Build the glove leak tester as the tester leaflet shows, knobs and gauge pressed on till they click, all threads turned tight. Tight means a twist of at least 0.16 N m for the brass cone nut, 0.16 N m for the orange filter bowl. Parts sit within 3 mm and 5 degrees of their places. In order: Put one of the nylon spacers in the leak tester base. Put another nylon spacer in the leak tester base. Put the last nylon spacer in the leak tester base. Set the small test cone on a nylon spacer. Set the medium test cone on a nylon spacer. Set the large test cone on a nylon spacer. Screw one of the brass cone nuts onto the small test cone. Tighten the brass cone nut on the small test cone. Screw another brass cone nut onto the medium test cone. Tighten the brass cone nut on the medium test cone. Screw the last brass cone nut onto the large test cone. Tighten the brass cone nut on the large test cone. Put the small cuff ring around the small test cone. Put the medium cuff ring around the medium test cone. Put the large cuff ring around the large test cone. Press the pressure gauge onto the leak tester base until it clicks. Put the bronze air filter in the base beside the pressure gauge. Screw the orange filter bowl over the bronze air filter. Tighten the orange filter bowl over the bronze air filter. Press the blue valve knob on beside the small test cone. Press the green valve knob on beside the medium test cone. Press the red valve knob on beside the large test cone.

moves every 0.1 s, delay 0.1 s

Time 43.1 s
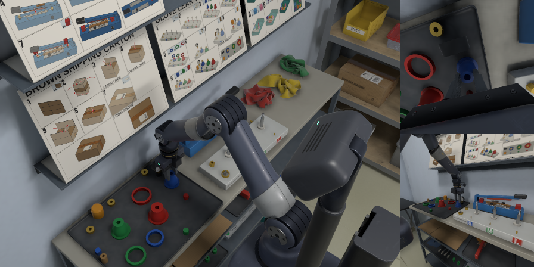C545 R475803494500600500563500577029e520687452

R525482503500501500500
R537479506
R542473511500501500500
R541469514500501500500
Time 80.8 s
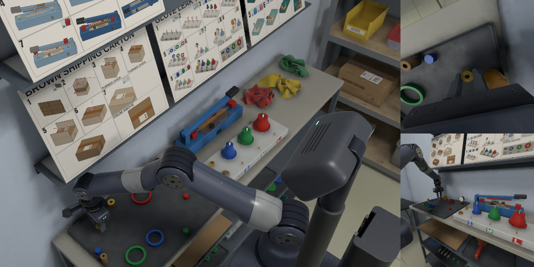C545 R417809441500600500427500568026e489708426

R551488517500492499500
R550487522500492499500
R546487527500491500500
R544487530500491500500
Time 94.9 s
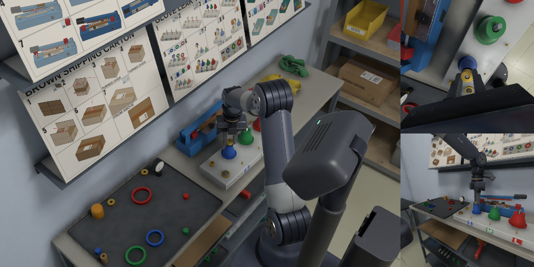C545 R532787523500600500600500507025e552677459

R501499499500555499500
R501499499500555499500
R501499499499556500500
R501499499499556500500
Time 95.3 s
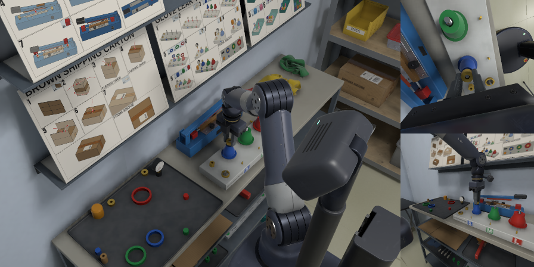C545 R531787523500600501566501425025e552677459

R501499499499554499500
R501499499499555499500
R501499499500556500500
R501499499500556500500
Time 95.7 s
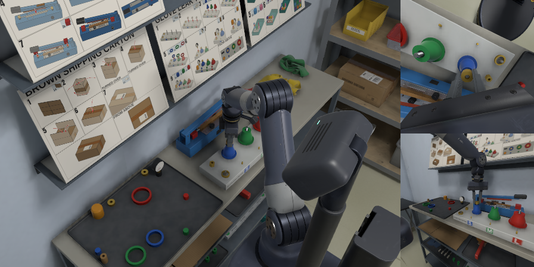C545 R531787523500600500488500401025e552677459

R501499499499554500500
R501499499500545500500
R501499499500535500500
R501499499499519500500
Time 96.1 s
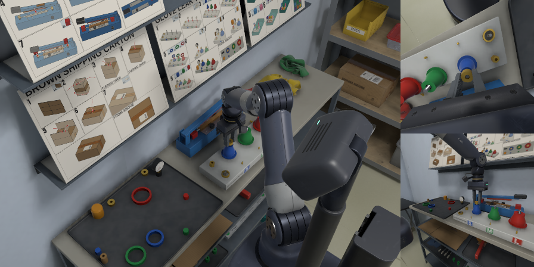C545 R531788523500600501422500438025e552677459

R501499499499507500514
hold
hold
hold
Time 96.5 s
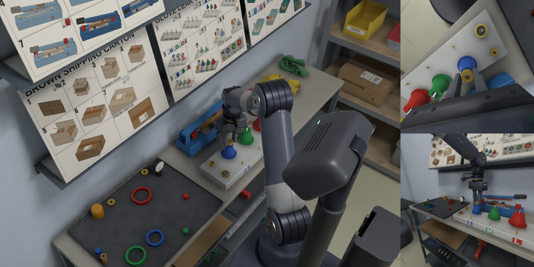C545 R532787523500600500412500453029e552677459

R500500499500497500500
R500500499500486500500
R500500500500473500500
R500499500500459500500
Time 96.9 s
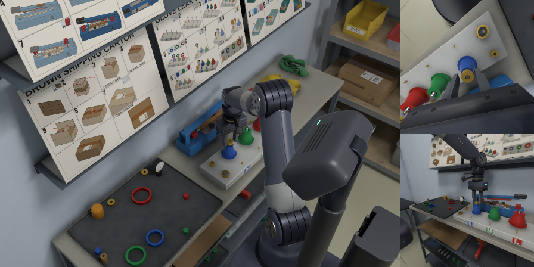C545 R532787523500600500414500449039e552677459

R500499499500450500500
R500499499500446501500
R501500499500445501500
R501500500500444500500
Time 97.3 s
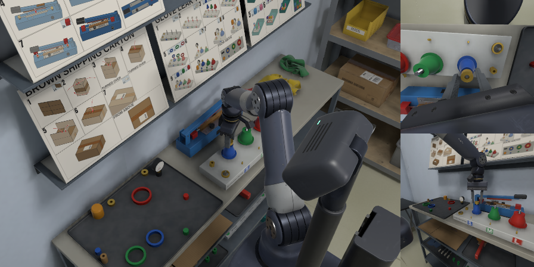C545 R531787523500600500472500404039e552677459

R500499500500444500500
R500499499500446500500
R501500499500445501500
R501500500500445501500
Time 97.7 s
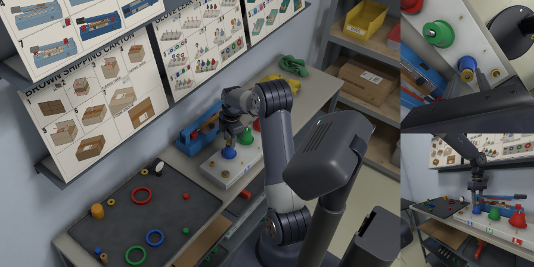C545 R532787523500600500553500415039e552677459

R500499500500445500500
R500499499500446500500
R500500499500445500500
R501500500500444500500
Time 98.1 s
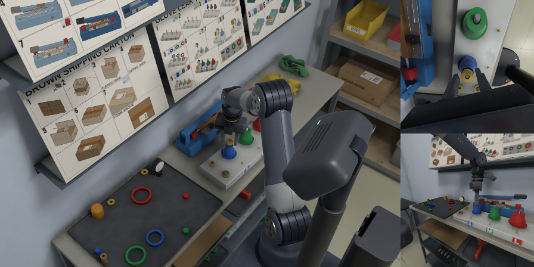C545 R531787523500600500596500471039e552677459

R500499500500444500500
R500499499500445500500
R500499499500445500500
R501500499500445500500
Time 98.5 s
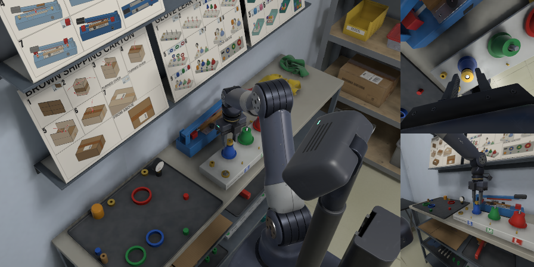C545 R531787523500600500585500552039e552677459

R501500500500445500500
R501499500500446500500
R500499499500445500500
R500500499500445500500
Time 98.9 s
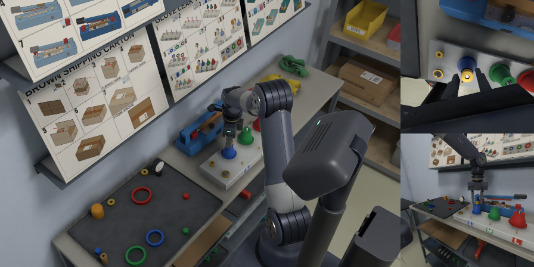C545 R532787523500600500508500600039e552677459

R500500499500446500500
R501499500500445500500
R501499500500446501500
R500499500500455501500
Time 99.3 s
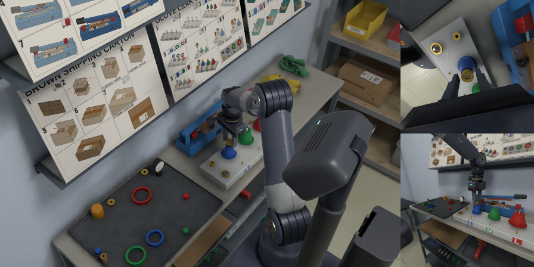C545 R532787523500600500432500573039e552677459

R500500499500465500500
R500500499500481500500
R501500499500494500500
hold
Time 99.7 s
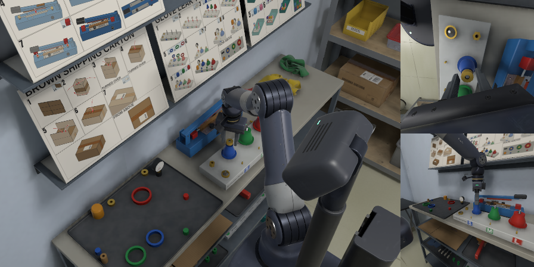C545 R531788523500600500404500529039e552677459

R500499500500500500477
R500499500
hold
hold
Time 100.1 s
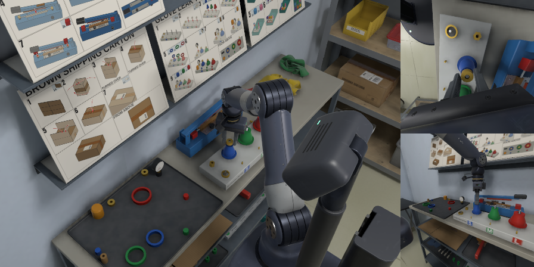C545 R532787523500600500404500528028e552677459

hold
hold
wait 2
R501500499500514500500
R501500499500529500500
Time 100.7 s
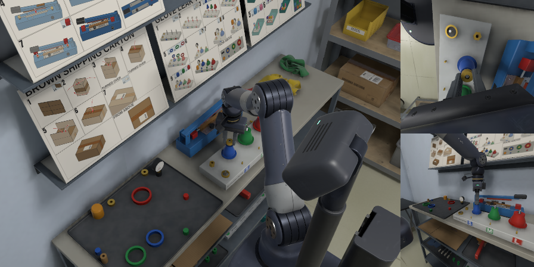C545 R532787523500600500404500528025e552677459

R501500499500542500500
R500500499500551500500
R500500499500555499500
R500500499500555499500
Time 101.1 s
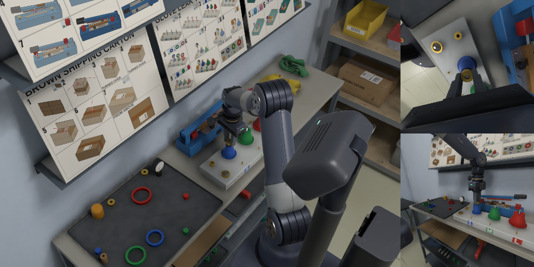C545 R532787523500600500436500577025e552677459

R500500499500555500500
R501500499500555500500
R501500499500555500500
R501500499500555500500
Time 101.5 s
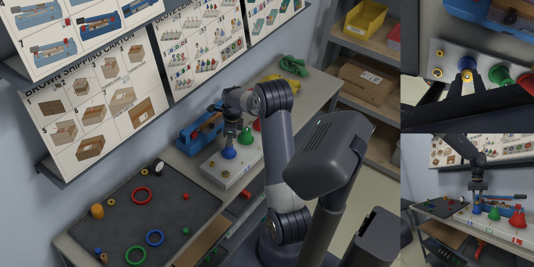C545 R532788523500600500524500597025e552677459

R500500499500554500500
R500500499499555500500
R500500499499555500500
R501500499500554500500
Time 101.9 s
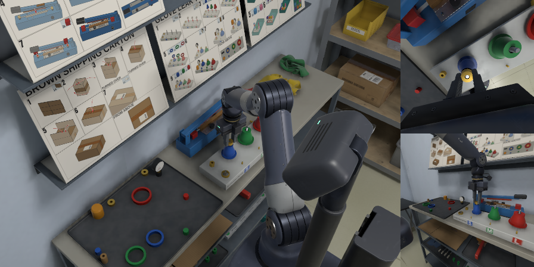C545 R532788523500600500588500547025e552677459

R501500499500555500500
R501500499499556500500
R501500499500555500500
R501500499500555500500
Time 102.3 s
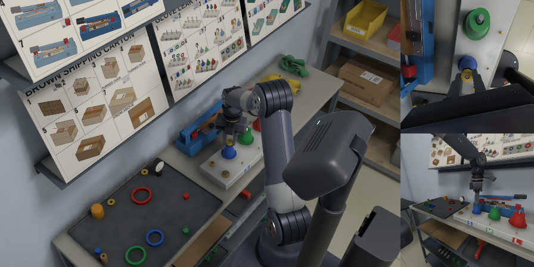C545 R532788523500600500597500476025e552677459

R501500499499555500500
R501500499500555500500
R501500499500555500500
R501500499499555500500
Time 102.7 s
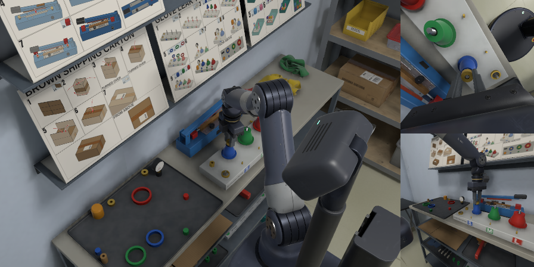C545 R531788523500600501539501408025e552677459

R501500499499556500500
R501500499500555500500
R501500499500556500500
R501500499499554500500
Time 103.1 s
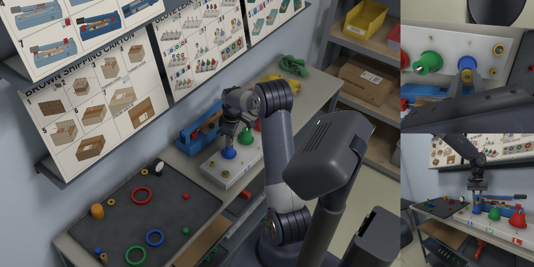C545 R531788523500600501458500409025e552677459

R501500499499545500500
R501500499500535500500
R501500499500520500500
R501500499499507500514
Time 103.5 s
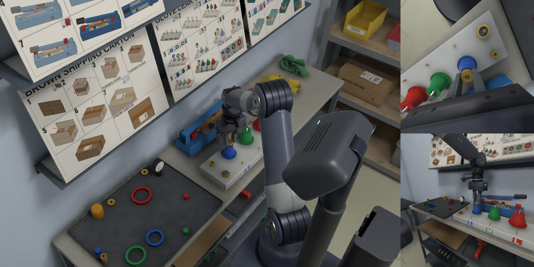C545 R531788523500600501413500450025e552677459

hold
hold
hold
R500499500500497500500
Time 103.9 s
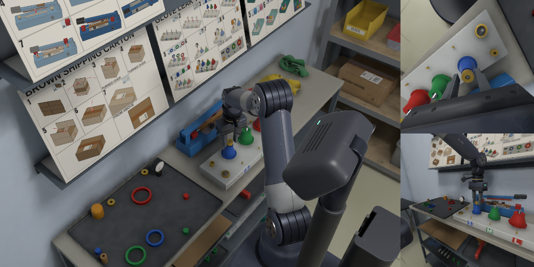C545 R532788523500600500412500453039e552678459

R500499500500486500500
R500499499500473500500
R500499499500460500500
R500500499500449500500
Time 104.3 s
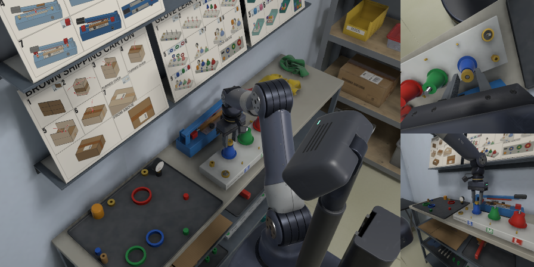C545 R532788523500600500429500429039e552678459

R500500500500445501500
R501500500500445501500
R501499500500445500500
R500499499500444500500
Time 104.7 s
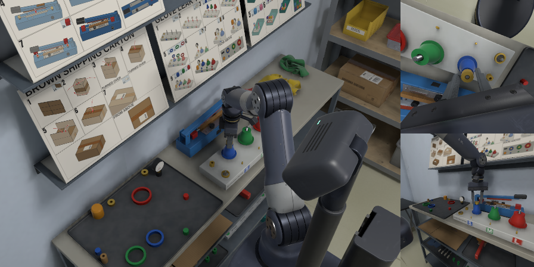C545 R532788523500600500504500400039e552678459

R500499499500446501500
R501500499500445501500
R501500499500445500500
R500499500500445500500
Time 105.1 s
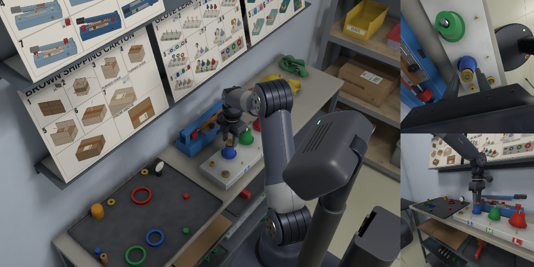C545 R532788523500600500577500436039e552677459

R500499500500446500500
R500500499500444500500
R500500499500444500500
R501499500500445500500
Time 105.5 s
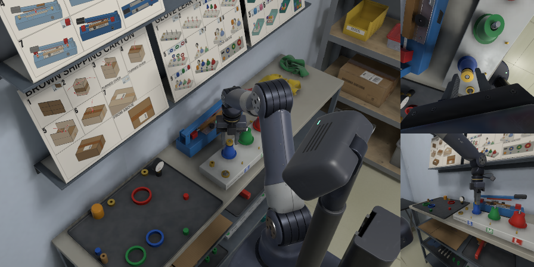C545 R532788523500600500600500503039e552677459

R501499500500446500500
R500500499500445501500
R500500499500445501500
R501499500500444500500
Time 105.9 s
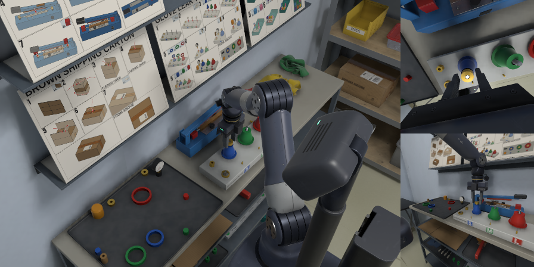C545 R531788523500600500557500582039e552677459

R501499500500445500500
R500500499500445500500
R500500499500445500500
R500499499500446500500
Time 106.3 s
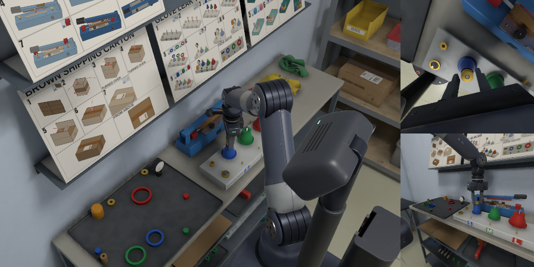C545 R532788523500600500487500599039e552677459

R501499500500445500500
R501499500500446500500
R500500499500454501500
R500500499500466501500
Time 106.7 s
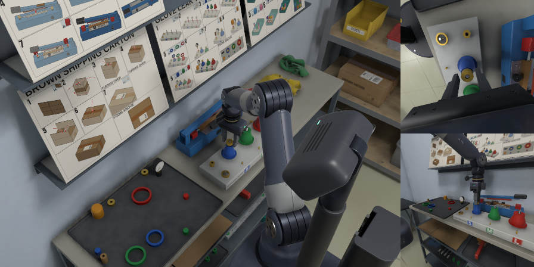C545 R532788523500600500414500550039e552678459

R501499499500481500500
hold
R500500500
R500500500500500500477
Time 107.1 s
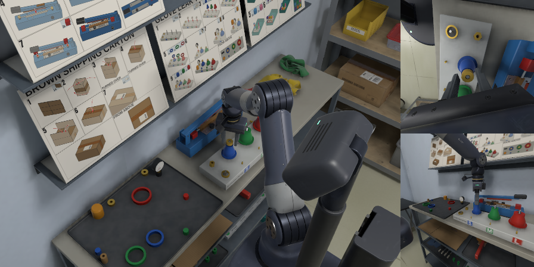C545 R532788523500600500404500528039e552677459

hold
hold
hold
hold
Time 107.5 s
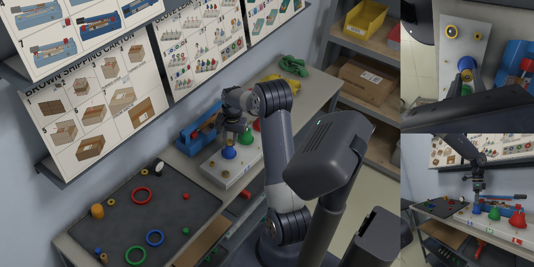C545 R532788523500600500404500528026e552678459

hold
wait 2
R501499499501513500500
R501499499501527500500
R501500499500540500500
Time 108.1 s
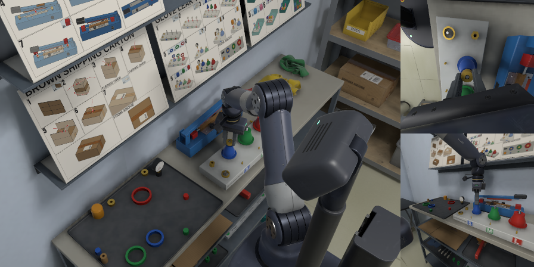C545 R532788523500600500409500541025e552677459

R501500499500550500500
R501500499500553500500
R501499499500554500500
R501499499500554499500
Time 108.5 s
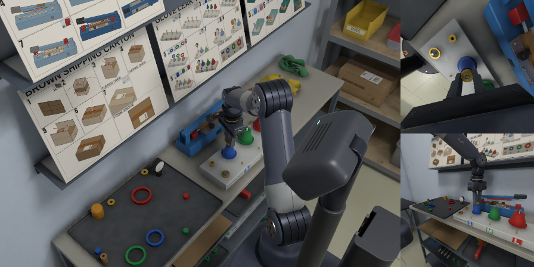C545 R531788523500600500460500592025e552677459

R501499499500554499500
R501499499500554500500
R501499499500554500500
R501499499500555499500
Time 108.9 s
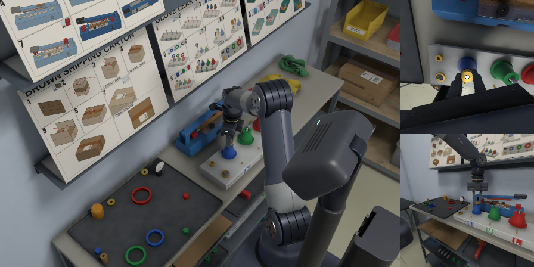C545 R531788523499600500540500592025e552677459

R501499499500555499500
R501499499500555500500
R501499499500554500500
R501499499499553499500
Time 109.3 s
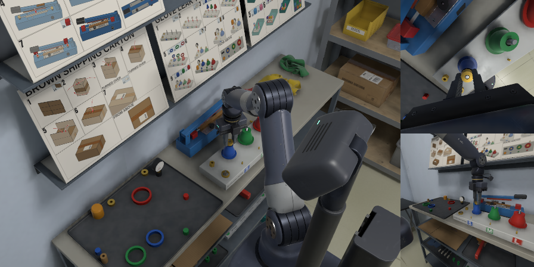C545 R532788523500600500591500541025e552677459

R501499499499554500500
R501499499500554500500
R501499499500554499500
R501499499500554500500
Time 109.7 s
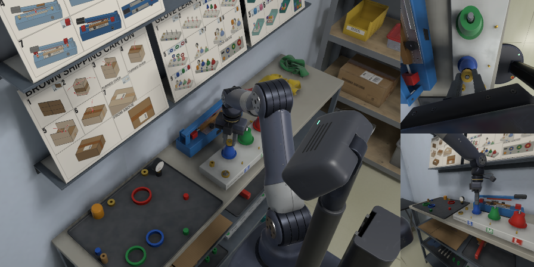C545 R532788523500600500592500462025e552677459

R501499499500554500500
R501499499500554499500
R501499499500555500500
R501499499500555500500
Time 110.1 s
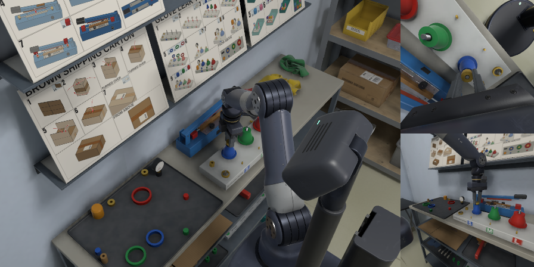C545 R532788523500600500525500403025e552677459

R501499499500554499500
R501499499500555500500
R501499499500553500500
R501499499499545500500
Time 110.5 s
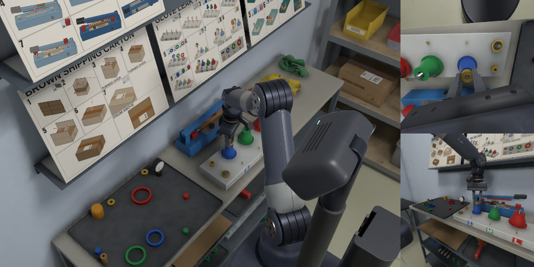C545 R532788523500600500455500411025e552677459

R501499499499533500500
R500500500500520500500
R500500500500508500500
hold
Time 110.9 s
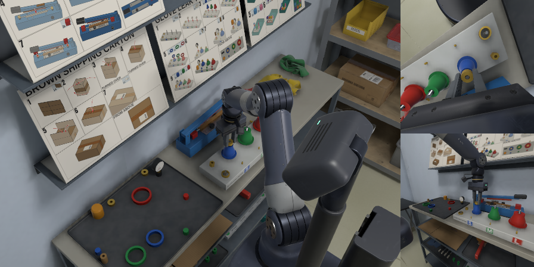C545 R532788523500600500418500443027e552678459

hold
R500500500500501500512
hold
hold
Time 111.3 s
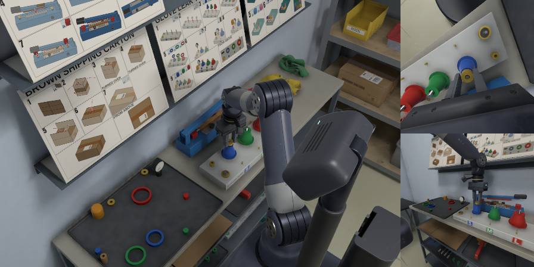C545 R532788523500600500418500443029e552678460

R501499499
hold
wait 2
R499493499
R498487497500497500500
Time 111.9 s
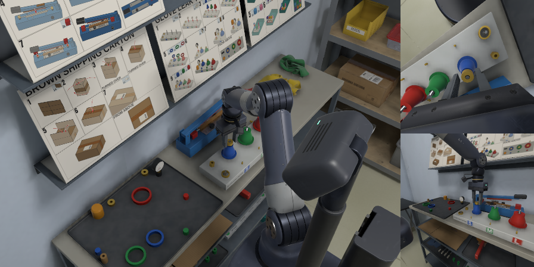C545 R532788523500600500417500444039e552678460

R493487490500489499500
R486490482499480499500
R480490474499472499500
R477489471499467498500
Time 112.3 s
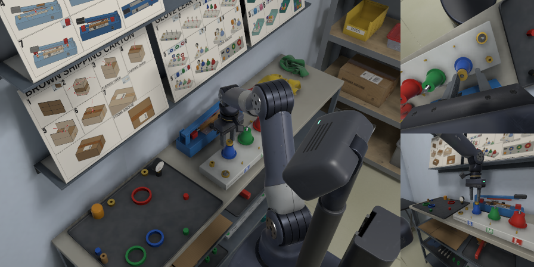C545 R528783519501600499427500431039e551675455

R476489469498465498500
R476490469498464498500
R476490470499464498500
R475492471499464498497
